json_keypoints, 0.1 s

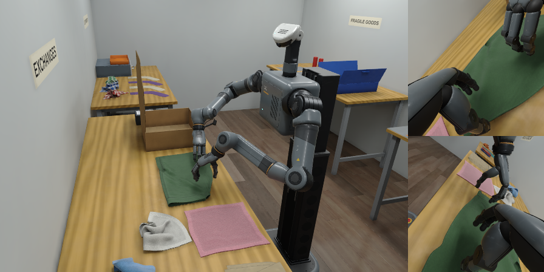R 427 -141 80, 0 1 -100, 22 97 1, 69, tips 17 4 124, 27 89 125, 6 90 124, -16 90 121. L 447 60 80, -7 2 -100, -95 30 7, 64, tips 17 -8 124, 27 -88 125, 6 -90 124, -17 -91 121. Base. Camera 750 1300 860, -21 -89 -41, -98 22 1
{"right": {"points": [427.6, -142.4, 199.6, 417.2, -185.0, 79.2, 437.2, -97.7, 80.0], "thumb": [16.8, 3.5, 123.8], "index": [27.4, 89.3, 125.0], "middle": [5.6, 89.8, 124.4], "ring": [-16.4, 89.9, 121.0]}, "left": {"points": [455.4, 57.8, 199.4, 406.7, 72.5, 82.8, 486.9, 47.1, 76.6], "thumb": [16.9, -8.2, 123.8], "index": [27.3, -87.8, 124.6], "middle": [5.6, -90.3, 124.4], "ring": [-16.5, -90.7, 120.8]}, "base": [0.0, 0.0, 0.000]}

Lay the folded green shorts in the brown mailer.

{"right": {"points": [427.7, -139.2, 198.0, 418.2, -182.1, 77.6, 436.3, -94.1, 78.4], "thumb": [16.8, 4.0, 123.7], "index": [27.6, 89.5, 125.0], "middle": [5.6, 89.7, 124.6], "ring": [-16.9, 89.7, 121.0]}, "left": {"points": [479.5, 38.2, 202.8, 432.7, 58.1, 85.2, 514.0, 20.9, 80.7], "thumb": [16.9, -3.7, 123.8], "index": [27.6, -89.4, 124.7], "middle": [5.6, -90.4, 124.4], "ring": [-17.0, -91.2, 120.8]}, "base": [0.2, 0.0, 0.000]}
